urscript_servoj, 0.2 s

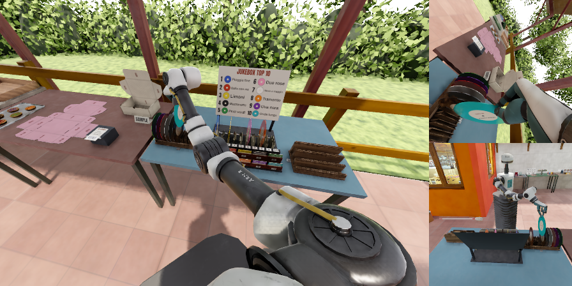R joints 65 2 61 14 -74 -46, 749 -229 307, 38 -24 -89, 75 64 15, 0, tips 14 40 124, 17 50 125, 7 45 62, -10 43 56, -22 42 51. Torso joints 355. Base. Head -32 43. Camera 79 -46 680, 60 -38 -70, -52 -85 2
servoj([1.1268, 0.0351, 1.0655, 0.2432, -1.2829, -0.8094])
rq_move(255)
set_thumb([0.014, 0.040, 0.124])
set_index([0.017, 0.050, 0.125])
set_middle([0.007, 0.045, 0.062])
set_ring([-0.010, 0.043, 0.056])
set_little([-0.022, 0.042, 0.051])
set_torso([0.355])
set_base([0.000, 0.000, 0.0000])
set_head([-0.5498, 0.7513])

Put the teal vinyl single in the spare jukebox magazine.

servoj([1.1559, 0.1098, 1.1776, 0.3258, -1.4297, -0.8220])
set_thumb([0.019, 0.070, 0.111])
set_index([0.023, 0.023, 0.111])
set_middle([0.007, 0.045, 0.063])
set_ring([-0.010, 0.042, 0.056])
set_little([-0.021, 0.041, 0.051])
set_base([0.000, 0.000, 0.0001])
